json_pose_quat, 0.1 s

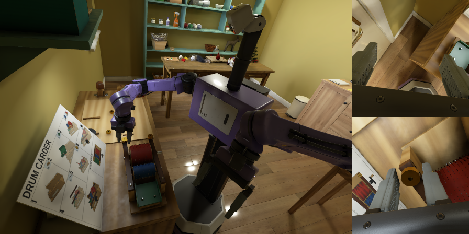R 499 -212 109, 0 0 -100, -73 68 0, 36. L 489 270 295, 50 1 -87, 3 -100 0, 94. Base. Camera 754 355 698, -58 -57 -58, -76 64 13
{"right": {"position": [0.499, -0.212, 0.109], "rotation": [0.001, 0.397, -0.918, -0.001], "gripper": 0.036}, "left": {"position": [0.489, 0.270, 0.295], "rotation": [0.003, -0.966, -0.015, -0.258], "gripper": 0.094}, "base": [0.000, 0.000, 0.000]}

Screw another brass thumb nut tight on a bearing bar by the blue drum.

{"right": {"position": [0.499, -0.212, 0.116], "rotation": [0.001, 0.396, -0.918, -0.002]}, "left": {"rotation": [0.002, -0.966, -0.015, -0.258]}}
